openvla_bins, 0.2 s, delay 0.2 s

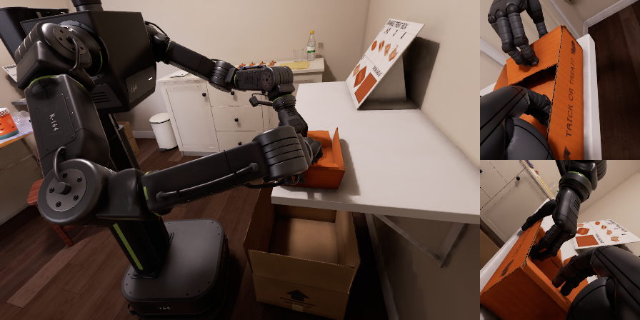R 143 21 516, 40 60 69, 27 -80 54, 40, tips 13 14 104, 20 67 105, 6 67 106, -8 34 56, -17 33 50. L 141 -30 656, 12 83 54, -29 -49 82, 54, tips 14 -6 105, 20 -73 105, 5 -72 105, -8 -34 56, -17 -33 50. Base. Camera 1169, -13 -84 -52

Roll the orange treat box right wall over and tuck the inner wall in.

129 129 128 116 127 129 106 128 130 128 128 128 128 128 128 128 128 128 128 128 128 128 128 128 128 128 127 128 174 127 127 128 127 128 128 128 128 128 128 128 128 128 128 128 128 128 128
